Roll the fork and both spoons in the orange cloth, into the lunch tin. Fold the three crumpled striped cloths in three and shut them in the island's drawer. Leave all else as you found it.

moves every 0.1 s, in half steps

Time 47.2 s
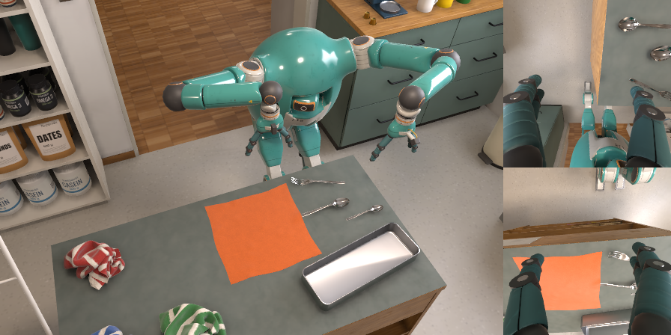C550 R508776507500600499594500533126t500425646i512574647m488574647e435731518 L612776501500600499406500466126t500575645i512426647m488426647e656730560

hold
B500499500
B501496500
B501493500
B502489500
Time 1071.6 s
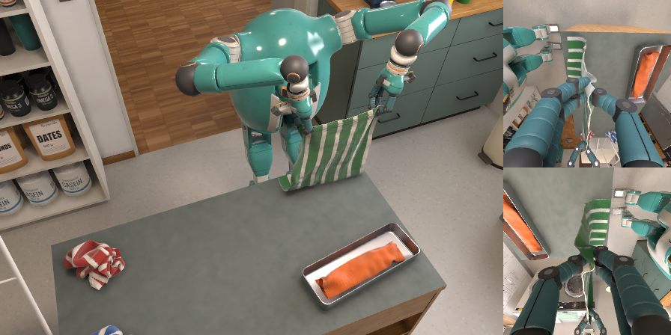C550 R534733481520598505466502594000t500496645i512502646m488502647e454698496 L589733500481598491533498406000t500504644i512497648m488500647e638690568

R509530472502502502500 L511530471
R511532471502500500500 L511530471
R511532471 L509530472500500502500
R511532471500500500500 L509530472
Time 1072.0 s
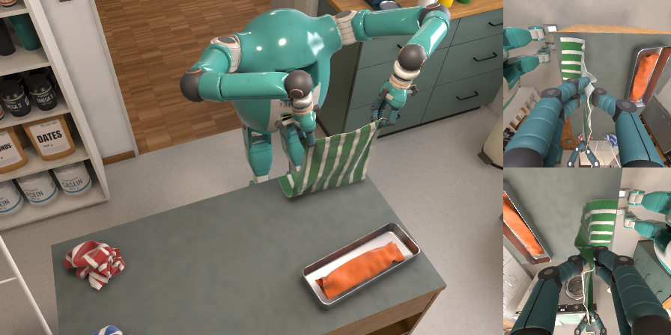C550 R536739475520598506466501594000t500496645i512502646m488502647e456701494 L591739495481598492533499406000t500504644i512497648m488500647e637692565

R508530470 L511532471502500500500
R508530470502500502500 L511532471
R509532472 L511530471
R511532471 L510530469
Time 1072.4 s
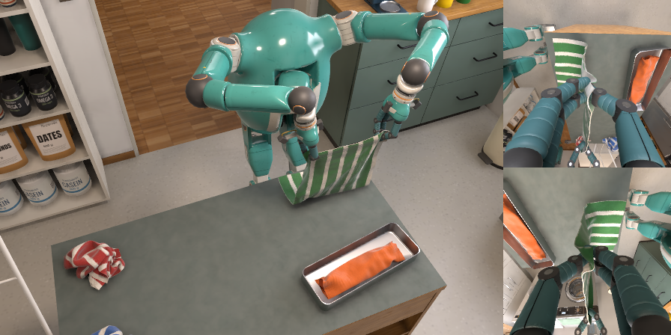C550 R538746469519598508466499594000t500496645i512502646m488502647e460705493 L594746488481598493533500406000t500504644i512497648m488500647e636696560

R511530471500500500500 L510530469502500502500
R511530471 L511530471
R511532471502500500500 L511530471
R511530471 L511530471
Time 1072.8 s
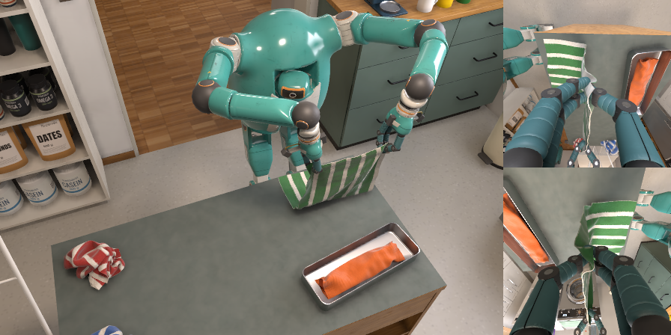C550 R541753462519598509466498594000t500496645i512502646m488502647e464709491 L596753482480598494533501406000t500504644i512497648m488500647e633701555

R511532471 L509530472502498500500
R509532472500502502500 L509532472
R508532470502502502500 L510532469502500500500
R511530471 L510530469
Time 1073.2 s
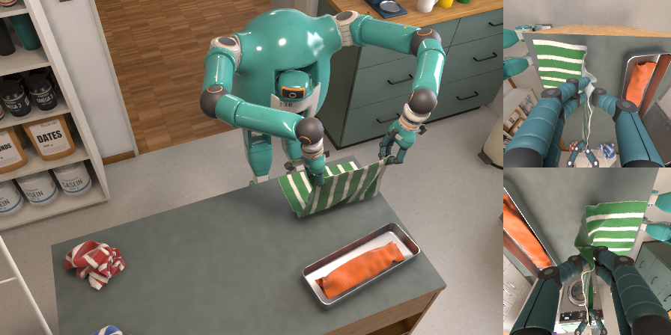C550 R543760456519598510467497594000t500496645i512502646m488502647e469713490 L598759475480598496534503406000t500504644i512497648m488500646e630705550

R511530471 L511530471
R509530472500500500500 L511530471500500502500
R509532472502500502500 L511530471502500502500
R511532471 L510532469
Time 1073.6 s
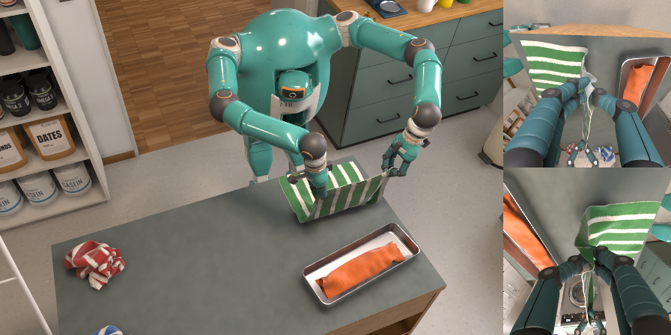C550 R545767450518598511467495594000t500496645i512502646m488502647e476717490 L601766469479598497533505406000t500504644i512497648m488500646e625711545

R511532471 L510530469
R509528474500500500500 L509528472
R505518485 L505518483500500500500
hold
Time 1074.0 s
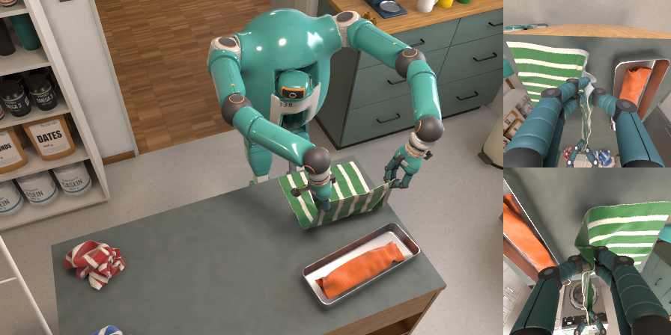C550 R547772445518598512467494594000t500496645i512502646m488502647e483721490 L602772464478598498533505406000t500504644i512497648m488500646e618716540

hold
R500500500
hold
hold
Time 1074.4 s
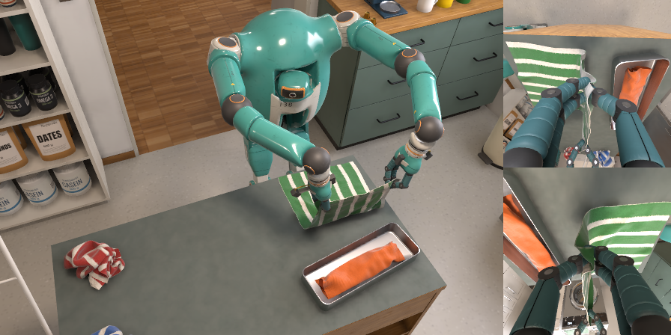C550 R547772444518598512467495594000t500496645i512502646m488502647e484721490 L602772464479598498533505406000t500504644i512497648m488500646e618716540

hold
hold
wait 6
R505508483494500501500 L506508480495500495500
R510516466488500500500 L511518461490500492500
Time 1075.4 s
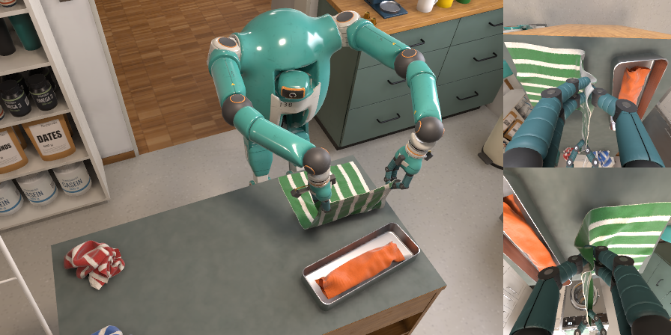C550 R548773443518598510467496594000t500496645i512502646m488502647e485721490 L603772462480598496533503406000t500504644i512497648m488500646e617716539

R510522466484500501500 L510524459490500490500
R507522474484500501500 L510526469488500488500
R503524485484500499500 L506526480486500489500
R503526493484500499500 L504528489488498490500
